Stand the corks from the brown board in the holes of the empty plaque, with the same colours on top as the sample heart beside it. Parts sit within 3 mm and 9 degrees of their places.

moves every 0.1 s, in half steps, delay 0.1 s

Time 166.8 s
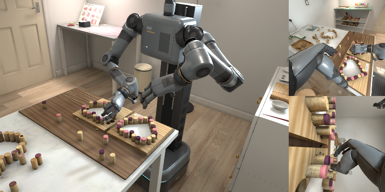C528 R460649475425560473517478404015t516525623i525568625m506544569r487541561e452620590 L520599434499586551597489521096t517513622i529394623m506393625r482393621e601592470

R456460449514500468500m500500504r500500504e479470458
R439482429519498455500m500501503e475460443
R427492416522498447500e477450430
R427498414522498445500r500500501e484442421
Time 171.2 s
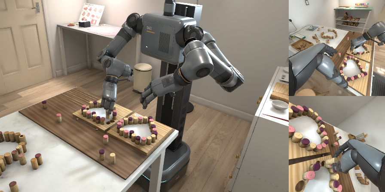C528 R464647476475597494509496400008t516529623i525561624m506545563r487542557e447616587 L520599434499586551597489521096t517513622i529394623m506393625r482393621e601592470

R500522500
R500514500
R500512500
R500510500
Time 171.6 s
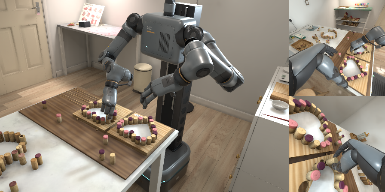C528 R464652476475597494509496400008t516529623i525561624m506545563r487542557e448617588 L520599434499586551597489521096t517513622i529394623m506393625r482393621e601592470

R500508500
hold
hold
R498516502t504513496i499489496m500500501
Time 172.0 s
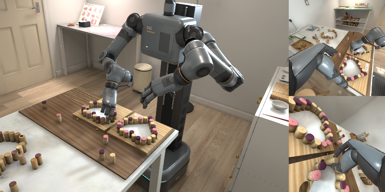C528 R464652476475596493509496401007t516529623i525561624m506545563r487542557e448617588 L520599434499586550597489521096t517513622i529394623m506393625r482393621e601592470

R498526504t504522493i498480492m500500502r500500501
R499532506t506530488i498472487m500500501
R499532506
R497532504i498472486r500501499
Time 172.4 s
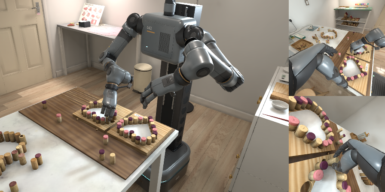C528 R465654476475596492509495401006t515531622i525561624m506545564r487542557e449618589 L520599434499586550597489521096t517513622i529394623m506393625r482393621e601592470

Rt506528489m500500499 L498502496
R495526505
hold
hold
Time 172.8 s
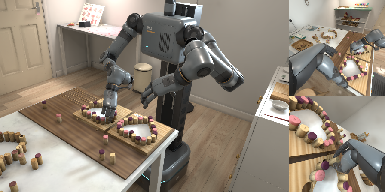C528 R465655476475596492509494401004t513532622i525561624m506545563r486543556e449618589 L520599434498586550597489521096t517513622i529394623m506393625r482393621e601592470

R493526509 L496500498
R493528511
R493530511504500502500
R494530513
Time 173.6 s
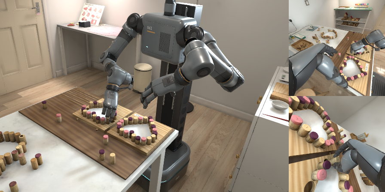C528 R465655477474596491510494401004t512533621i525562624m506545563r486543556e449618590 L520599434498586550597489521096t517513622i529394623m506393625r482393621e601592470

R487530512
R486532514
L496502498
hold
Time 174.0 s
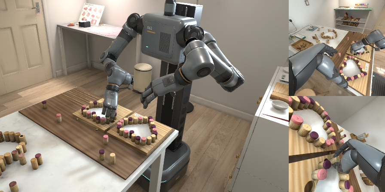C528 R465656477474596491510493401003t512534621i525562624m506545563r486543556e449618590 L520599434498586550597490521096t517513622i529394623m506393625r482393621e601592470

hold
hold
R489524509t507519493i498475489
R491516507t505513496i498482494
R493510505t502504499i500494498
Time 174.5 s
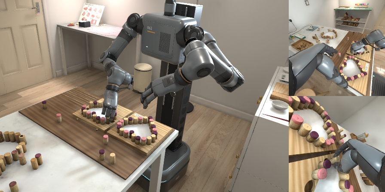C528 R465656477474596492510494401004t512534621i525563624m506545563r486543556e449618590 L520599434498586551597489521096t517513622i529394623m506393625r482393621e601592470

R496506502t500499500i500501500
R498504502
R498500500t500498500i500501500 L500500500
R498498500t500498500i500501500
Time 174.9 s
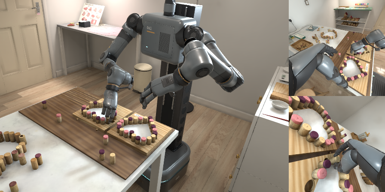C528 R465656477474596493509496401007t512532622i525566625m506545563r486543556e449618589 L519599434499586551597489521096t517513622i529394623m506393625r482393621e601592470

R498492500t501493501i501504500m500500502r500499502
R500480500t502493501i500504500m500499505r500499505
R500466502t503494501m500500506r500499505
R496450502t503494501i500503500m500500506r500499505
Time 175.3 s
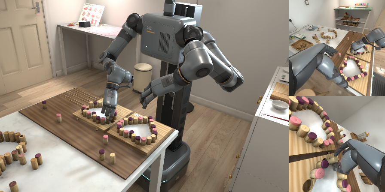C528 R465651477474596494509496401015t514526622i526570625m506544568r487542560e448617589 L519599434499586551597489521096t517513622i529394623m506393625r482393621e601592470

R486442502m500500506r500499505e477478493
R460456501t502496501m500499505r500499504
R428478503r500499503
R398494504500500498500m500500502
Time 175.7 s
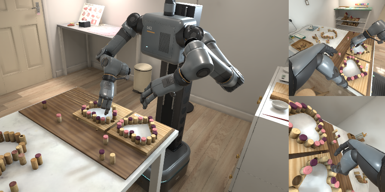C528 R456642478474596494509496401021t516521624i526572625m506544574r487541565e443613589 L520599434499586551597489521096t517513622i529394623m506393625r482393621e601592470

R380500505m500500501
R374500505r500500501
R374500505500498500500
R376500505
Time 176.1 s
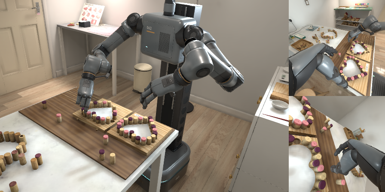C528 R429643479475597494510496401021t517520624i526572625m506544575r487540567e436606594 L519599434499586551597489521096t517513622i529394623m506393625r482393621e601592470

R378502507
R392518507
R412530505500500500500
R450534500
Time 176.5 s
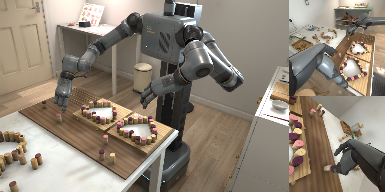C528 R406646480475597494510496401021t517520624i526572625m506544575r487540567e432601593 L519599434499586550597489521096t517513622i529394623m506393625r482393621e601592470

R480526498
R496516500
R498506502
hold
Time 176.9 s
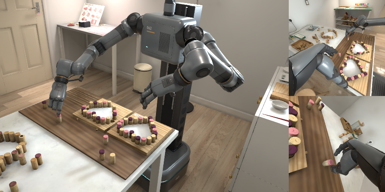C528 R403650480475597494510496401021t517520624i526572625m506544575r487540567e432601592 L520599434499586551597489521096t517513622i529394623m506393625r482393621e601592470

hold
R500508502
R498514502500502500500t500503500i500498500
R498520502t500506500i499495500
R500520500
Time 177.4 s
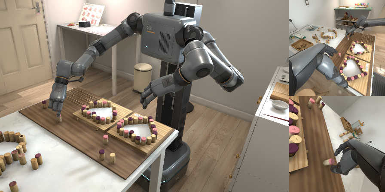C528 R402652480475597494509496401019t517522624i526571625m506544575r487540567e433602593 L520599434499586551597489521096t517513622i529394623m506393625r482393621e601592470

R502518500t500505500i499495500
R502512500t500505500i499495500
R500506500i500495500
Rt500504500i500495500
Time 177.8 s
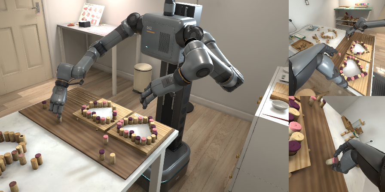C528 R403655480475597494510496401010t517528624i525565625m506544575r487540567e434603592 L519599434499586551597489521096t517513622i529394623m506393625r482393621e601592470

Rt500501500i500499500
Rt501505499i500496499m500500499r500500499
R500498502t501509497i499492497m500500497r500500497
R502486504500498500500t501511497i499490497
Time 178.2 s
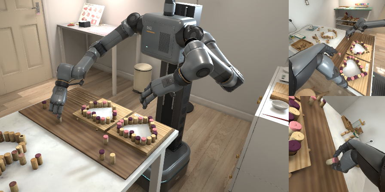C528 R403655480475597494510496401008t517529624i525563625m506544574r487540566e434603592 L519599434499586551597489521096t517513622i529394623m506393625r482393621e601592470

R507466507500496500500m500500497r500500497
R525440523500488500500i499489497m500500497r500500497
R545424543500478500500m500500497r500500497
R562428559500468500500t503510498m500500497r500500497
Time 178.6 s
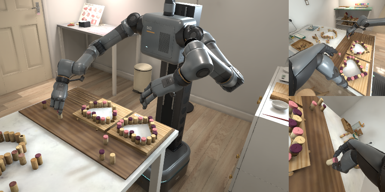C528 R406646484475597492516496401006t515530623i525562625m506544570r487540562e430600600 L519599434499586551597489521096t517513622i529394623m506393625r482393621e601592470

R573446568500462498500 L500498502
R577470569502460498500m500500497r500500497
R577492569502460498500
R568510560502464498500
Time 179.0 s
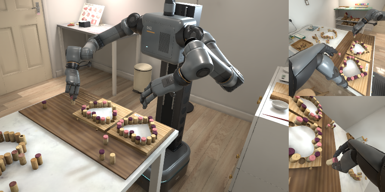C528 R422636498478597485542496410006t516530624i525562625m506544567r487540559e428595615 L519599434499586551597489521096t517513622i529394623m506393625r482393621e601592470

R554520550502472498500m500500497r500501498
R534524530500482498500
R516522514
R504514503m500501499r500502499
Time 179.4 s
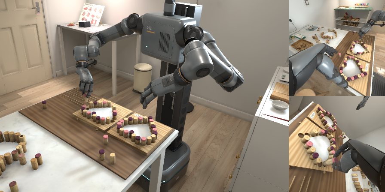C528 R432640506482597482558495418006t516530624i525562625m506544564r487541557e429595622 L519599434499586551597489521096t517513622i529394623m506393625r482393621e601592470

hold
R500500500
hold
hold
R496508502498500498500
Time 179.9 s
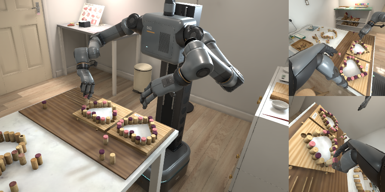C528 R432641507483597482558495418007t516530624i525562625m506545563r486543556e430595622 L519599434499586551597489521096t517513622i529394623m506393625r482393621e601592470

R493518505495500495500
R495532505
R498542502
R500536500
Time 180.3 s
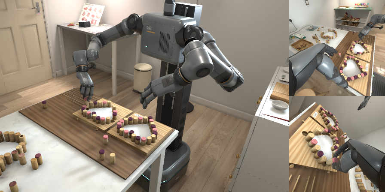C528 R432648507485597480558492419007t516530624i525562625m506545563r486543556e431598623 L519599434499586551597489521096t517513622i529394623m506393625r482393621e601592470

R500522498
R502516500
R500514502
R500516500
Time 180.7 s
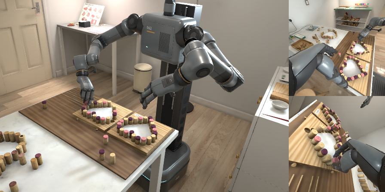C528 R432652507485597480558492419007t516530624i525562625m506545563r486543556e432599623 L519599434499586551597489521096t517513622i529394623m506393625r482393621e601592470

R500516500
R500510500
hold
hold
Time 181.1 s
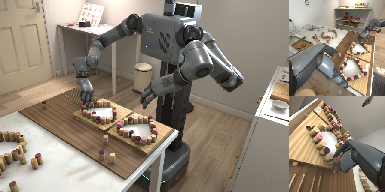C528 R432654507485597480558492419007t516530624i525562625m506545563r486543556e432600622 L519599434499586551597489521096t517513622i529394623m506393625r482393621e601592470

R500498502t502508498i499492497
Rt501503499i500497499
R500496500t500499500i500501500
Rt500499500i500501500
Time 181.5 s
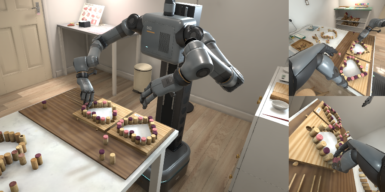C528 R432654507485597480558492419008t516529624i525563625m506545563r486543556e432600623 L519599434499586551597489521096t517513622i529394623m506393625r482393621e601592470

R500496500t500498500i500502500
R500494500t500498500i500502500
R500482500t500494500i500506500m500500502r500499502
R496468500t501498500i500502500m500499506r500499505
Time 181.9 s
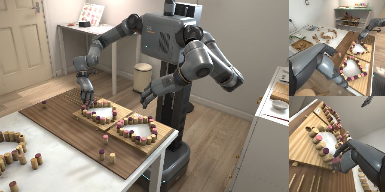C528 R432652507485597480558492419013t516526624i525566625m506545564r486543556e432599623 L519599434499586551597489521096t517513622i529394623m506393625r482393621e601592470

R480456502500506500500t501494500i501506500m500498507r500499505
R460450501500516500500m500499507r500499505
R426466501500530500500m500500506r500499505
R392486503502542502500r500499505
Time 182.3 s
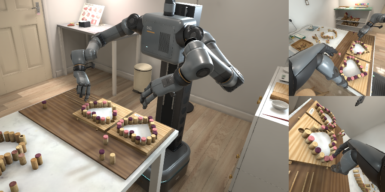C528 R422643508482597482547492412020t517521624i526572625m506543572r487541563e430596624 L520599434499586551597489521096t517513622i529394623m506393625r482393621e601592470

R374496505504548502500r500499504 L500500500
R370500504502550502500
R368500504502550502500m500500501
R370502506502550504500
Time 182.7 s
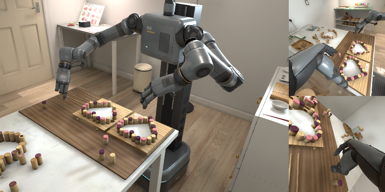C528 R394642509477597492512495401021t517520624i526572625m506544574r487540567e429595620 L520599434499586551597489521096t517513622i529394623m506393625r482393621e601592470

R386518504502544504500
R408532503502536504500
R444534501500522502500
R476530501500510502500
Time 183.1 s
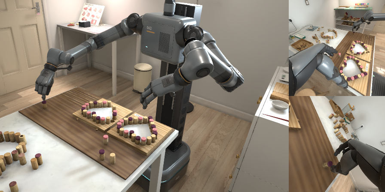C528 R374648510475597500486496401021t517520624i526572625m506544575r487540567e429597613 L519599434499586551597489521096t517513622i529394623m506393625r482393621e601592470

R494516501
hold
R500500500
hold
R500502500
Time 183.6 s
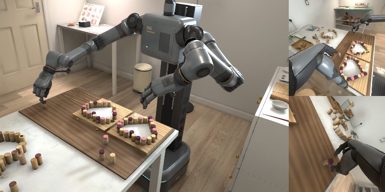C528 R373650510474597501485496401021t517520624i526572625m506544575r487540567e429598612 L520599434499586551597489521096t517513622i529394623m506393625r482393621e601592470

R500506500500502500500
R498514500t500503500i499496500
R498520500t500505500i499494500
R500524500498500500500t500505500
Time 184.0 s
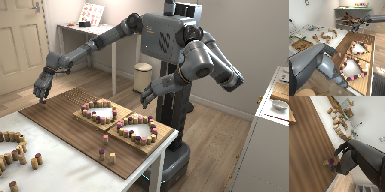C528 R372652510474597501484497401019t517522624i526570625m506544575r487540567e430599611 L520599434499586551597489521096t517513622i529394623m506393625r482393621e601592470

R502520500t500505500i499494500
R502514500t500504500i499494500
R500506500t500504500i499494500
Rt500504500i499493500
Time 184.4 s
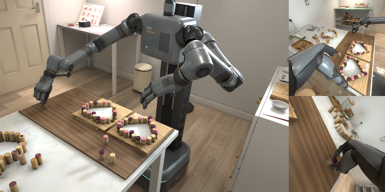C528 R373655510474597500484496401010t517527624i525563625m506544575r487540567e431601611 L520599434499586551597489521096t517513622i529394623m506393625r482393621e601592470

Rt501502500i500497499
Rt501506498i500493497m500500498r500500499
R500502502t501510497i499490496m500500497r500500497
Rt501511497
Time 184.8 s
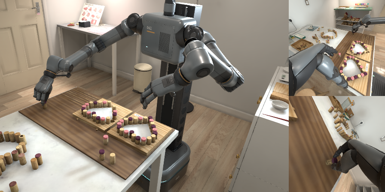C528 R373655510474597500484496401008t516528624i525561625m506544574r487540566e431601611 L520599434499586551597489521096t517513622i529394623m506393625r482393621e601592470

R502492502i499489496m500500497r500500497
R506476501m500500497r500500497
R524452501500502500500m500500497r500500497e492484521
R553428504500504500500t503511498m500500497r500500497
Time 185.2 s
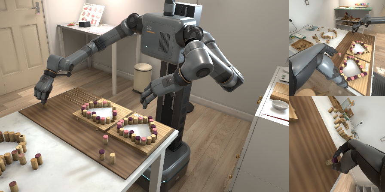C528 R374652510474597500483496401007t515528623i525560625m506544570r487540562e430599613 L519599434499586551597489521096t517513622i529394623m506393625r482393621e601592470

R580426508500506500500
R602436508500508500500i499490497m500500497r500500497
R612458509502510498500
R614480508502510498500t503511497m500500497r500501498
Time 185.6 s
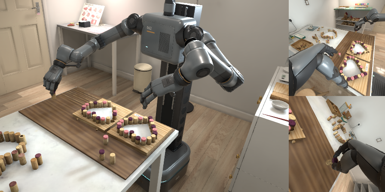C528 R392638512473596501478495402007t516529624i525561625m506544567r487540559e432599622 L520599434499586551597489521096t517513622i529394623m506393625r482393621e601592470

R616496508500508500500
R616502508500508500500
R614502508500510498500m500501498r500501499
R616500508500510498500
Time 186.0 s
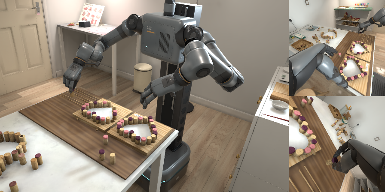C528 R417636514474596503472495404007t516529623i525561625m506544565r487541558e437606624 L520599434499586551597489521096t517513622i529394623m506393625r482393621e601592470

R616500508502510500500
R614502508502508500500
R614502508500508500500
R616500508500510500500
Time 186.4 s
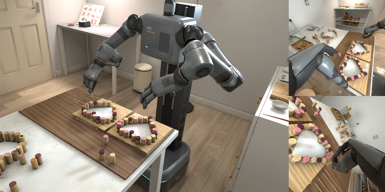C528 R443636515474596505465495406007t516529623i525561625m506545563r487542557e443614620 L520599434499586551597489521096t517513622i529394623m506393625r482393621e601592470

R606504507502508500500
R589514505502506500500e526526467
R563522504
R532524502500502498500
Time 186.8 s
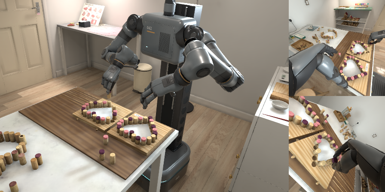C528 R464638517474596506460495409007t516529623i525561625m506545563r487542557e449620613 L520599434499586551597489521096t517513622i529394623m506393625r482393621e601591470

R512520503
hold
hold
hold
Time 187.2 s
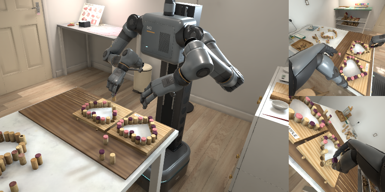C528 R467641517475597506459495409007t516529623i525561625m506545563r487542557e450621614 L520599434499586551597489521096t517513622i529394623m506393625r482393621e601592470

R500508500498500500500
R500518500496500502500
R498530500
R500540500
